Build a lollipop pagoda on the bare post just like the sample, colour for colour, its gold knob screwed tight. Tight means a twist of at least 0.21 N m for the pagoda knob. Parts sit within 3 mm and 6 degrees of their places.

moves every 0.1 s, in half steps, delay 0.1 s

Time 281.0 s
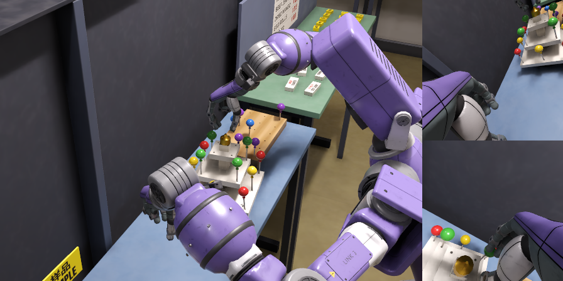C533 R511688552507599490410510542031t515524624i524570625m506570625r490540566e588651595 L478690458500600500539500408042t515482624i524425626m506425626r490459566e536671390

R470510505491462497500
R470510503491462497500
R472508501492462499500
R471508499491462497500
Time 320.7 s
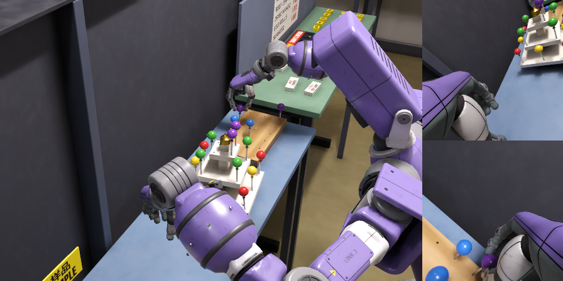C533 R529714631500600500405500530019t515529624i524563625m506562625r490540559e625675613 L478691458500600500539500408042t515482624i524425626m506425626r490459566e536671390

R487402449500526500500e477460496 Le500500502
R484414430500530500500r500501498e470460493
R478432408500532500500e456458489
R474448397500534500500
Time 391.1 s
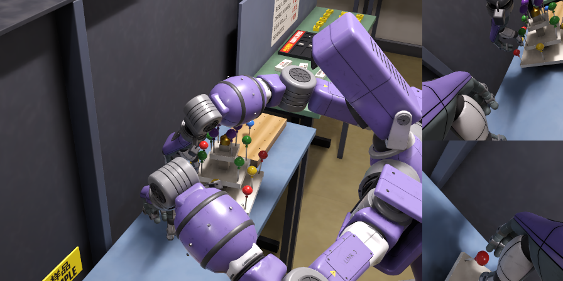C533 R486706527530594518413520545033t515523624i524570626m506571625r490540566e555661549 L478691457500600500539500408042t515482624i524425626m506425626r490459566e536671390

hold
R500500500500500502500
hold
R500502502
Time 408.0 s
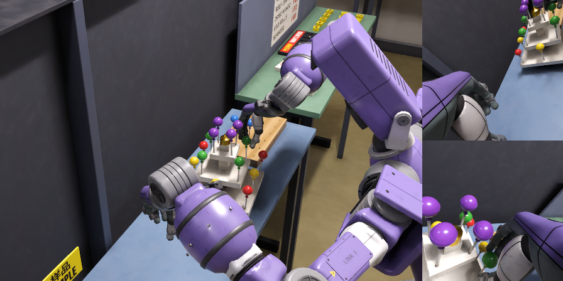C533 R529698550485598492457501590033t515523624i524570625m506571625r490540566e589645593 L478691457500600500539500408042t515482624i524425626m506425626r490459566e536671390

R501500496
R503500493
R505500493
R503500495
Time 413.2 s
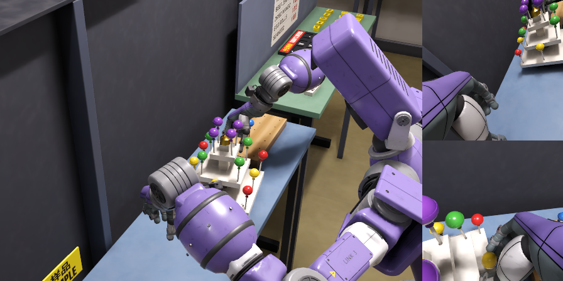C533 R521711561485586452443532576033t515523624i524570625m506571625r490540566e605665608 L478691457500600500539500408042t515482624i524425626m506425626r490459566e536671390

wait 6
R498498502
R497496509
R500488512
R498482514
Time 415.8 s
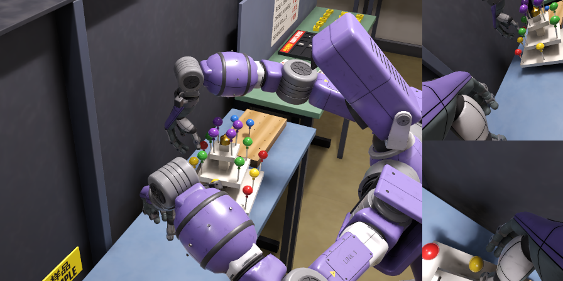C533 R489707549547587484424549542033t515523624i524570625m506571625r490540566e558661561 L478691457500600500539500408042t515482624i524425626m506425626r490459566e536671390

hold
hold
R504506497
R508512497
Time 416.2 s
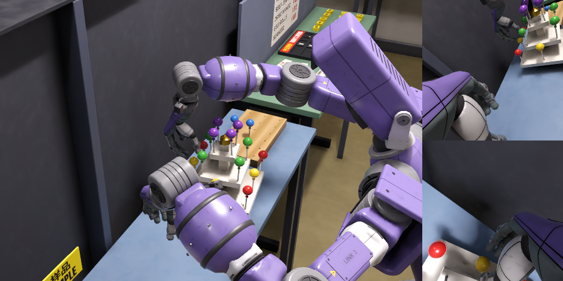C533 R489707549548587485423549541033t515523624i524570625m506571625r490540566e558662562 L478691457500600500539500408042t515482624i524425626m506425626r490459566e536671390

R510516496
R508512497e506498513
R508508497e504494510
R508502497
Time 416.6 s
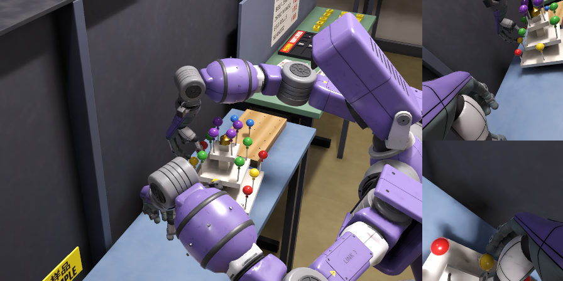C533 R491710548548587485423549541033t515523624i524570625m506571625r490540566e560662565 L478691457500600500539500408042t515482624i524425626m506425626r490459566e536671390

R506500497
R504498497
hold
R500500500
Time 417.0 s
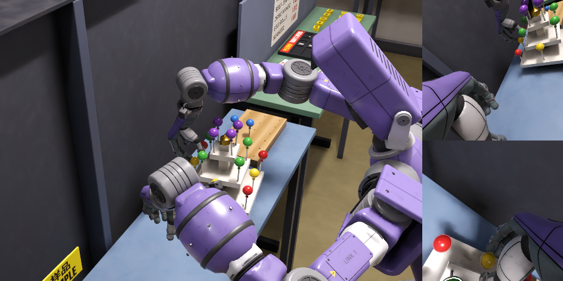C533 R492710548548587485423549541033t515523624i524570625m506571625r490540566e560661566 L478691457500600500539500408042t515482624i524425626m506425626r490459566e536671390

hold
hold
R502500500
R504500499
R506500499
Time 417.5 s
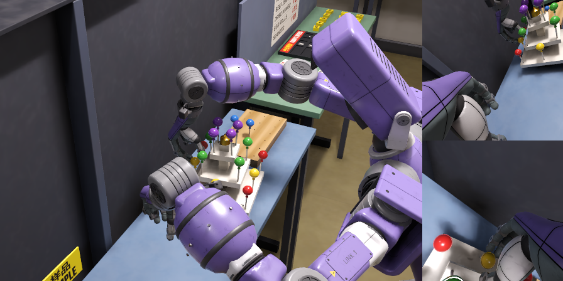C533 R492710548548587485423549541033t515523624i524570625m506571625r490540566e560661566 L478691457500600500539500408042t515482624i524425626m506425626r490459566e536671390

hold
hold
hold
hold
R502500500
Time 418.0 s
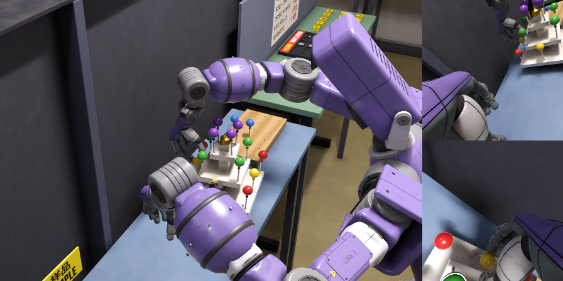C533 R493710547548587485423549541033t515523624i524570625m506571625r490540566e561661567 L478691457500600500539500408042t515482624i524425626m506425626r490459566e536671390

hold
R500500500
R496498501
R492496503
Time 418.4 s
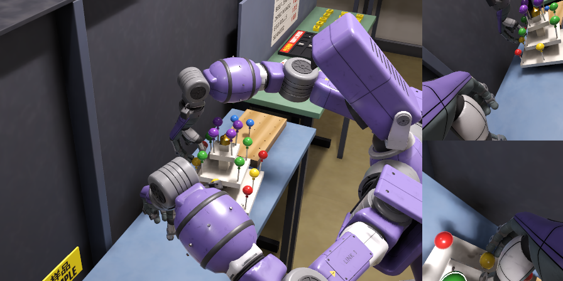C533 R493710548548587485423549541033t515523624i524570625m506571625r490540566e561661567 L478691457500600500539500408042t515482624i524425626m506425626r490459566e536671390

R490492504
R489488506
R488486512501492504500
R487490520499484508500
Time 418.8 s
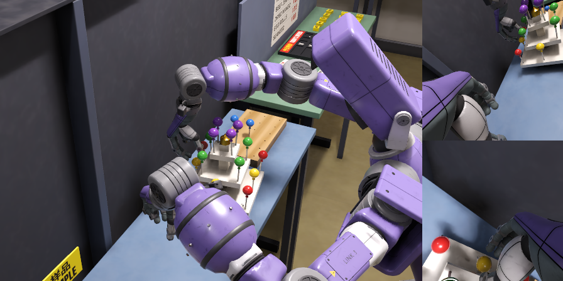C533 R490708549547587486422549540033t515523624i524570625m506571625r490540566e560661564 L478691457500600500539500408042t515482624i524425626m506425626r490459566e536671390

R489494528498478514500
R487498533497472519500
R490498534497468521500
R495498531497468521500
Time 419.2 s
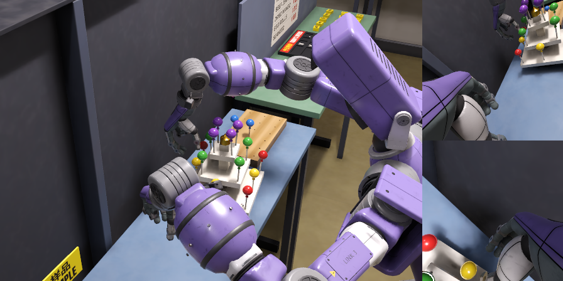C533 R488707555539592492411539523033t515523624i524570625m506571625r490540566e563661572 L478691458500600500539500408042t515482624i524425626m506425626r490459566e536671390

R501498530497468521500
R505496530497468521500
R513494528497468521500e540502556
R519492525495468519500
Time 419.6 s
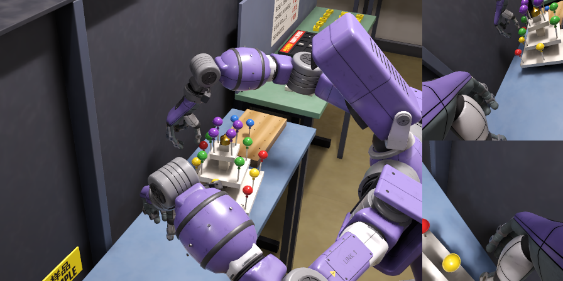C533 R488707562525597499403525500033t515523624i524570625m506571625r490540566e571663584 L478691457500600500539500408042t515482624i524425626m506425626r490459566e536671390

R524494522495468519500
R528496524497468521500
R530498523497468521500
R532500523497468519500
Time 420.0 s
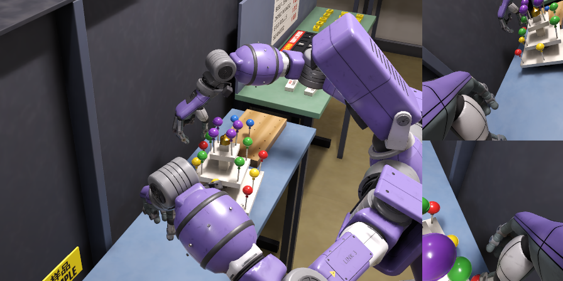C533 R493706567510599501403510477033t515523624i524570625m506571625r490540566e581666595 L478691457500600500539500408042t515482624i524425626m506425626r490459566e536671390

R532506521497472517500
R528510520496476515500
R516506513497486509500
hold
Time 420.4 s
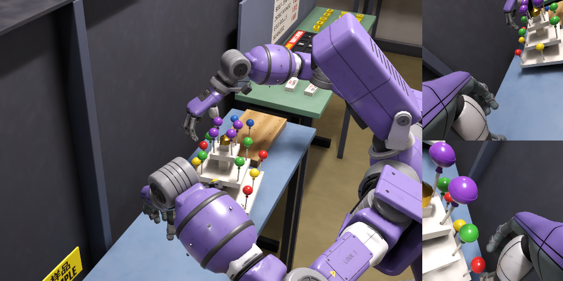C533 R498707571500600501408500461033t515523624i524570625m506571625r490540566e590671602 L478691458500600500539500408042t515482624i524425626m506425626r490459566e536671390

hold
hold
R498514498
R495528495
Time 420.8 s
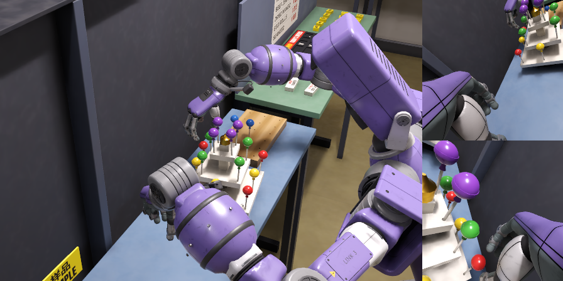C533 R498708570500600500408500461033t515523624i524570625m506571625r490540566e590671602 L478691457500600500539500408042t515482624i524425626m506425626r490459566e536671390

R493534493
R493528493
R490516491e493500495
R492508491
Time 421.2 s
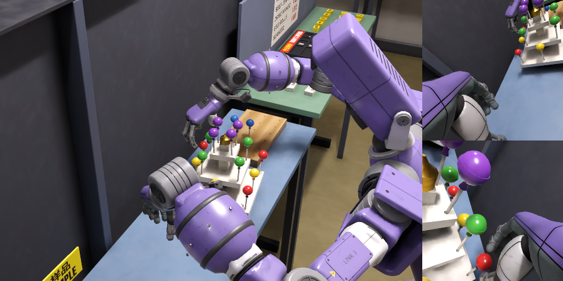C533 R496713569500600500408500461033t515523624i524570625m506571625r490540566e588673601 L478690458500600500539500408042t515482624i524425626m506425626r490459566e536671390

R495500495
R499500496
R510498496
R519496495
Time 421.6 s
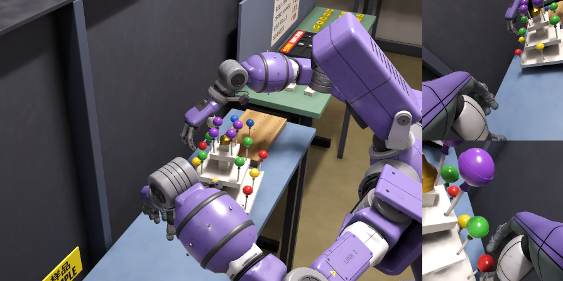C533 R496713568500600500408500461033t515523624i524570625m506571625r490540566e588673601 L478691457500600500539500408042t515482624i524425626m506425626r490459566e536671390

R518496497
hold
R504500501
R505500503
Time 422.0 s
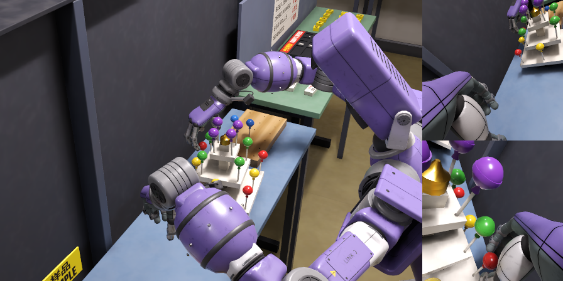C533 R499713567500600500408500461033t515523624i524570625m506571625r490540566e590673602 L478691457500600500539500408042t515482624i524425626m506425626r490459566e536671390

R505500503
R505500503
hold
hold
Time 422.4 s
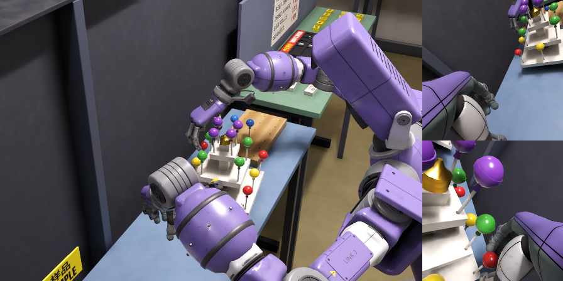C533 R500713568500600500408500461033t515523624i524570625m506571625r490540566e591673603 L478691457500600500539500408042t515482624i524425626m506425626r490459566e536671390

hold
R504500501
R507500503
R507500503
R504502501
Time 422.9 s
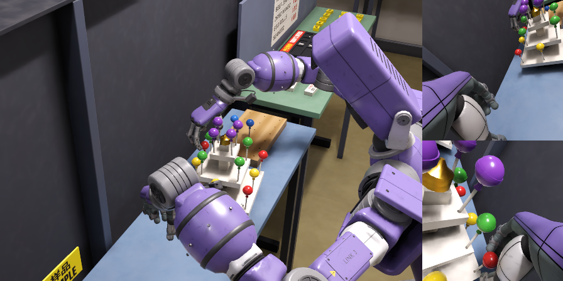C533 R501713569500600500408500461033t515523624i524570625m506571625r490540566e592673603 L478691457500600500539500408042t515482624i524425626m506425626r490459566e536671390

hold
hold
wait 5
R498498498
R495494497
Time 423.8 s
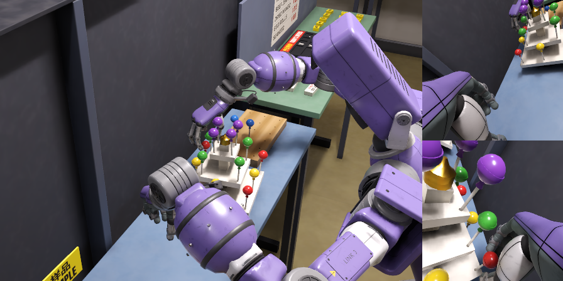C533 R501713569500600500408500461033t515523624i524570625m506571625r490540566e592673604 L478691457500600500539500408042t515482624i524425626m506425626r490459566e536671390

R496480499
R498464500498498500500
R500440498493492497500
R499422494487486494500
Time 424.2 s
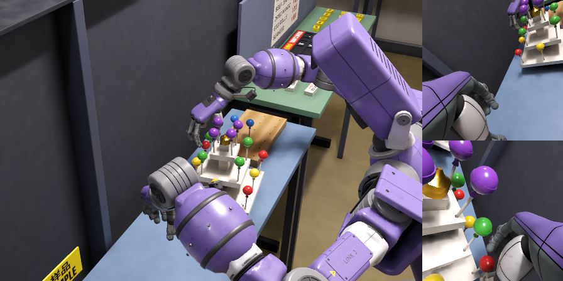C533 R500708568500600499408500460033t515523624i524570625m506571625r490540566e591671603 L478691457500600500539500408042t515482624i524425626m506425626r490459566e536671390

R501420480483482493500e475470482
R503434467483480493500
R509460460485484492500
R514484463489488494500
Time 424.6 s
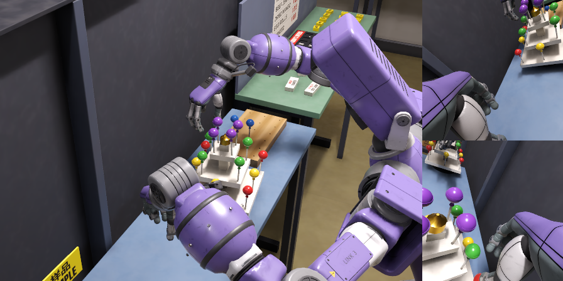C533 R501693563506599488414499449033t515523624i524570625m506571625r490540566e586666599 L478691457500600500539500408042t515482624i524425626m506425626r490459566e536671390

R510498478493494497500
hold
hold
hold
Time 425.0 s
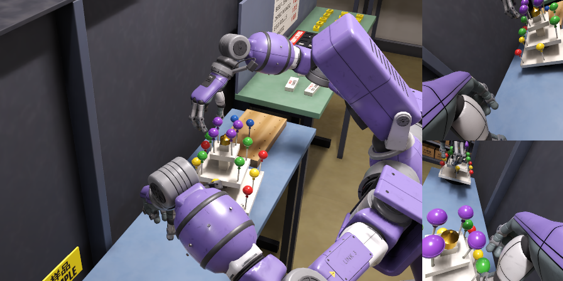C533 R503692559508598484416498445033t515523624i524570625m506571625r490540566e586667599 L478691457500600500539500408042t515482624i524425626m506425626r490459566e536671390

R502514500
R502526498
R503532495
R504526497
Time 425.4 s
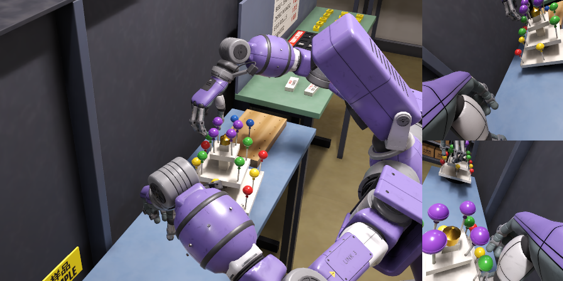C533 R503696558508598484416498446033t515523624i524570625m506571625r490540566e586669600 L478691457500600500539500408042t515482624i524425626m506425626r490459566e536671390

R506516499
R507506503
R507500503
R505500503
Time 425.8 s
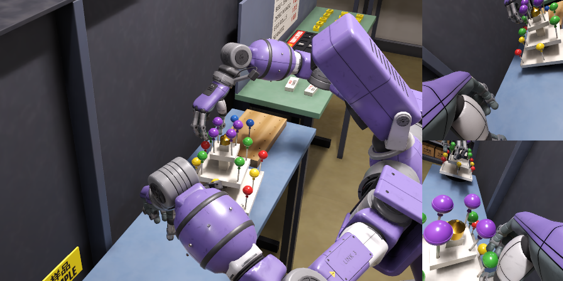C533 R504698559508598484416498445033t515523624i524570625m506571625r490540566e588670601 L478691457500600500539500408042t515482624i524425626m506425626r490459566e536671390

hold
hold
hold
R502498502
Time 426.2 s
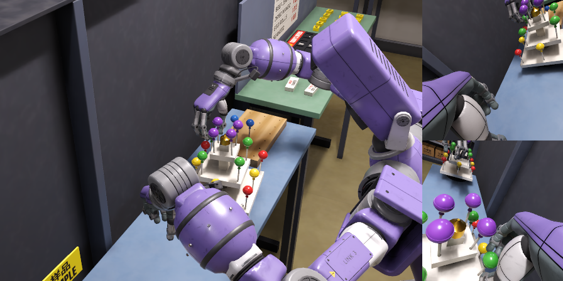C533 R505698559508598484416498445033t515523624i524570625m506571625r490540566e588670601 L478691457500600500539500408042t515482624i524425626m506425626r490459566e536671390

R504498501
R504498501
R504500501
R502500502
